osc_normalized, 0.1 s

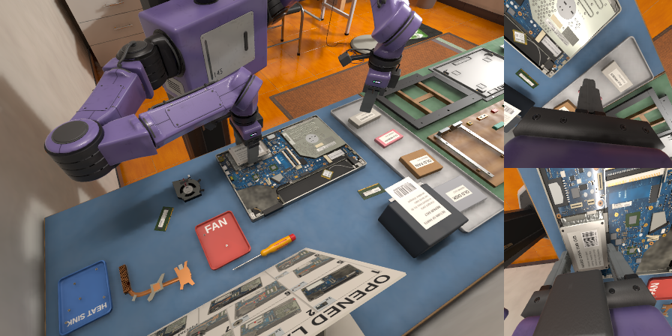R 320 -148 838, -5 1 -100, 94 -33 -5, 70. L 517 130 922, 0 0 -100, -34 94 0, 0. Base. Camera 697 -489 1390, -45 43 -78, 73 68 -4

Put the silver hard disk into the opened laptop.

[0.000, -0.001, -0.013, -0.001, -0.003, -0.017, -0.39, 0.000, 0.000, 0.000, 0.000, 0.000, 0.000, 1.00, 0.000, 0.000, 0.000]
